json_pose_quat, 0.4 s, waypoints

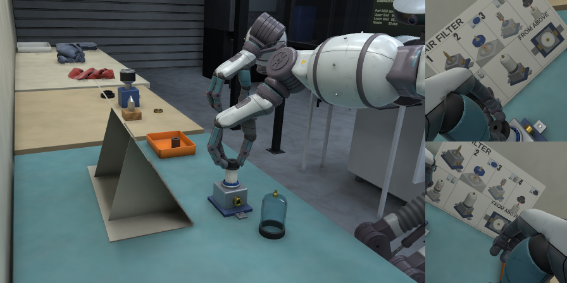R 733 -78 996, 1 0 -100, 99 17 1, 47, tips 22 25 153, 34 92 155, 9 91 155. L 773 184 930, 1 1 -100, -100 -3 -1, 19, tips 20 -39 153, 34 -75 155, 9 -81 155. Camera 966 1044 1293, -15 -93 -34, -99 15 4
{"right": {"position": [0.733, -0.078, 0.996], "rotation": [0.004, 0.644, 0.765, 0.002], "gripper": 0.047, "thumb": [0.022, 0.025, 0.153], "index": [0.034, 0.092, 0.155], "middle": [0.009, 0.091, 0.155]}, "left": {"position": [0.773, 0.184, 0.930], "rotation": [0.008, -0.717, 0.697, 0.002], "gripper": 0.019, "thumb": [0.020, -0.039, 0.153], "index": [0.034, -0.075, 0.155], "middle": [0.009, -0.081, 0.155]}}

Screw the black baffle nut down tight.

{"right": {"position": [0.733, -0.078, 0.995], "rotation": [0.004, 0.644, 0.765, 0.001], "thumb": [0.022, 0.024, 0.153]}, "left": {"position": [0.772, 0.184, 0.930], "rotation": [0.001, -0.467, 0.884, -0.001], "gripper": 0.004, "thumb": [0.023, -0.065, 0.144], "index": [0.031, -0.062, 0.151], "middle": [0.009, -0.068, 0.149]}}
